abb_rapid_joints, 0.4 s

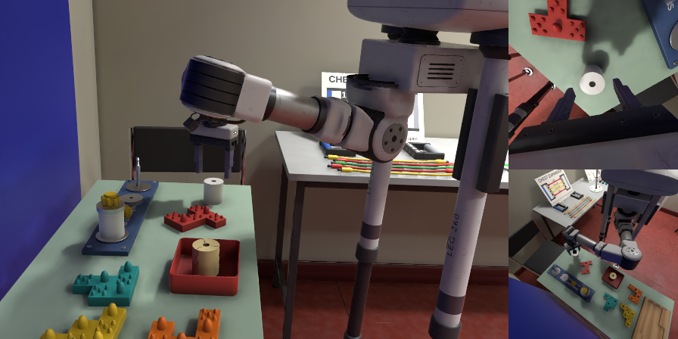R joints -17 106 90 125 77 81 -159, 510 -286 84, -1 0 -100, 79 -62 0, 70. Torso joints 535. Base. Camera 723 830 477, -26 -91 -32, -96 26 5
MoveAbsJ [-16.7,105.5,89.6,124.5,76.6,81.4,-158.7], vmax, fine, tool0;
g_MoveTo 70.4;
Set_torso [535.3];
Set_base [0.0,0.0,0.0];

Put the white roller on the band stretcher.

MoveAbsJ [-16.6,103.9,92.0,125.5,79.5,80.1,-159.6], vmax, fine, tool0;
